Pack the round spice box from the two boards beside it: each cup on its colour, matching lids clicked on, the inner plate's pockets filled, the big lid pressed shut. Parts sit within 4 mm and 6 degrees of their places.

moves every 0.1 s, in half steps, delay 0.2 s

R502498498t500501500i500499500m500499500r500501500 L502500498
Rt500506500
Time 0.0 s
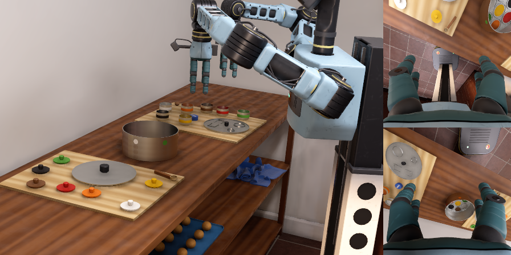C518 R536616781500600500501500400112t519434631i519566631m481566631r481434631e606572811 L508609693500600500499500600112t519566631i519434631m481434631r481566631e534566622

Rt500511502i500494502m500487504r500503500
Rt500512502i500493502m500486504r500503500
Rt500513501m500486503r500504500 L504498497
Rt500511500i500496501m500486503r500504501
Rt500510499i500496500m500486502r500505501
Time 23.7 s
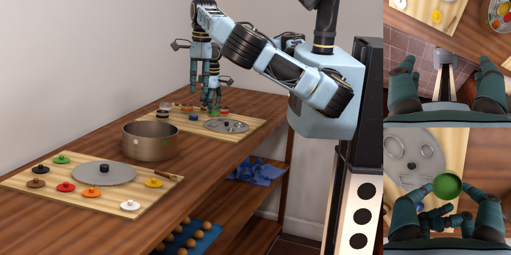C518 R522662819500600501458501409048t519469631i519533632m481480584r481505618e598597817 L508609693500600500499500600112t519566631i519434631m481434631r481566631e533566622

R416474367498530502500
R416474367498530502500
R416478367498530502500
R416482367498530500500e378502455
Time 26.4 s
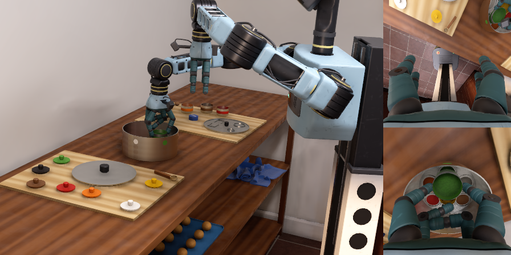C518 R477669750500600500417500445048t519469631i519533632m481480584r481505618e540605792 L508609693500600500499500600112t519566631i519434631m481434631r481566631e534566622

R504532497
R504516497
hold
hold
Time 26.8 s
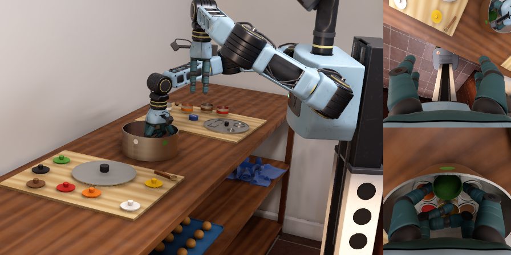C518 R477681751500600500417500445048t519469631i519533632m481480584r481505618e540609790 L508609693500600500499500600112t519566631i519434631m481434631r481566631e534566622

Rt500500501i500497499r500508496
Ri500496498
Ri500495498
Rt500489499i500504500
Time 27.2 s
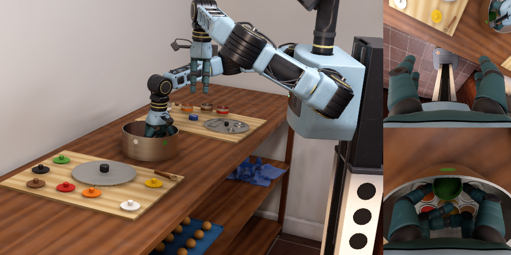C518 R477681750500600500417500445048t519468631i519533632m481481584r481506618e540609790 L508609693500600500499500600112t519566631i519434631m481434631r481566631e534566622

Rt500484498i500509501r500508496
Rt500485498i500510501
Rt500499500i500505501
Rt500506501i500499500r500508495
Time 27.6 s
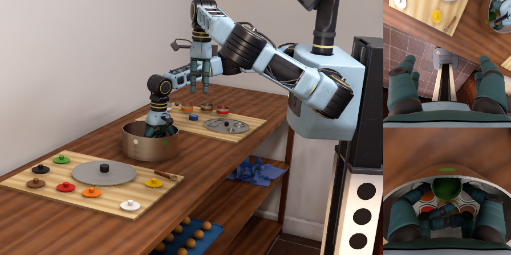C518 R477682750500600500417500445061t519458631i519536631m481481584r481507617e540609790 L508609693500600500499500600112t519566631i519434631m481434631r481566631e534566622

Rt500508501i500497500r500508494
Ri500497500
Rr500507495
Rt500501500r500504498
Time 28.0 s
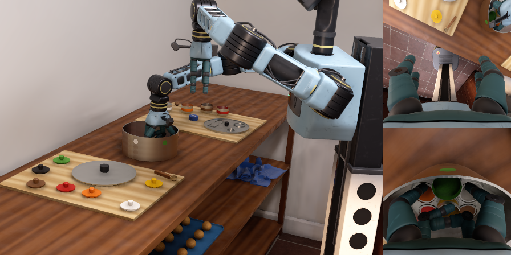C518 R477682750500600500417500445065t519458631i519539632m481481584r481508617e540609790 L508609693500600500499500600112t519566631i519434631m481434631r481566631e534566622

Rt500501500r500503499
Ri500500499r500502499
Rt500501500r500504498
Rr500507496
hold
R502496500
R502476498r500507496
R502452498
R502420500r500504498
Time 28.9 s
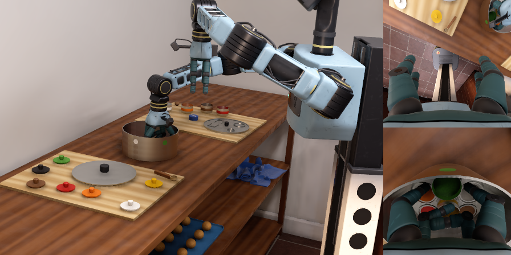C518 R477682751500600500417500445060t519461631i519538631m481481583r481507617e540609790 L508609693500600500499500600112t519566631i519434631m481434631r481566631e534566622

R505400505r500503498
R515404518500496500500
R528422536500494498500
R546452566502488498500r500504498
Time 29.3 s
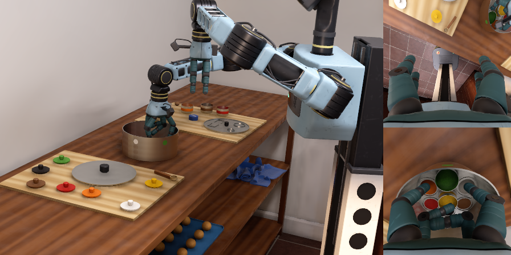C518 R477671751499600500417499445060t519461631i519538631m481481583r481507618e541605792 L508609693500600500499500600112t519566631i519434631m481434631r481566631e534566622

R563476596502484498500e570480565
R578490616500480500500
R585498627500480498500
R585500625500480498500
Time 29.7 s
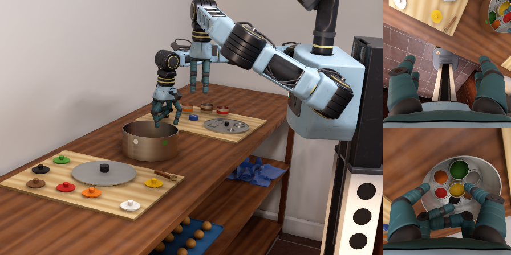C518 R483661760499600500420500440060t519461631i519538631m481481583r481506618e549601801 L508610693500600500499500600112t519566631i519434631m481434631r481566631e534566622

R578502616502480498500
R564502592502484498500
R546500566502488498500
R528500538
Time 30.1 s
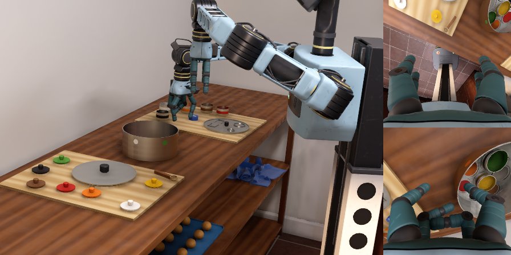C518 R496660781499600499428499431060t519461631i519538631m481481584r481506618e567600812 L508609693500600500499500600112t519566631i519434631m481434631r481566631e534567622

hold
hold
hold
hold
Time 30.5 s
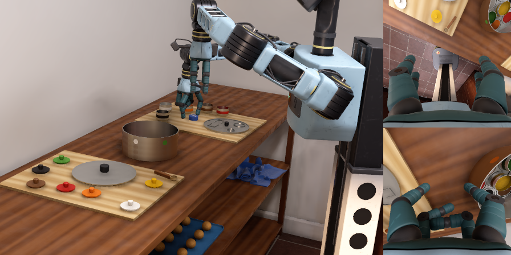C518 R502661790500600500432500427060t519461631i519538631m481481584r481506618e575600814 L508609693500600500499500600112t519566631i519434631m481434631r481566631e534567622

hold
B499494504
B496483510
B493471516
B491461522
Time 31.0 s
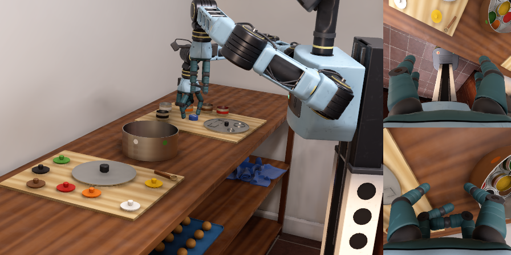C518 R502661790500600500432500427060t519461631i519538631m481481584r481506618e575600815 L508609693500600500499500600112t519566631i519434631m481434631r481566631e534567622

B490452527
R503500504 B489447530
B488444531
B488445531
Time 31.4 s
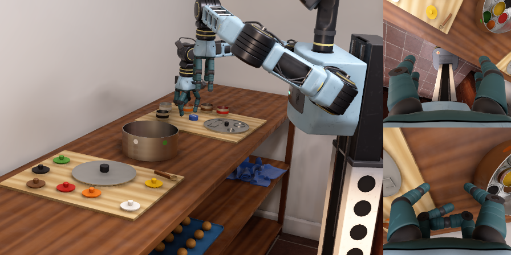C518 R499661800500600500437500423060t519461631i519538631m481481584r481506618e570600828 L512609703500600500492500600112t519566631i519434631m481434631r481566631e542567633

B489448530
B491455526
B493463521
B494474515
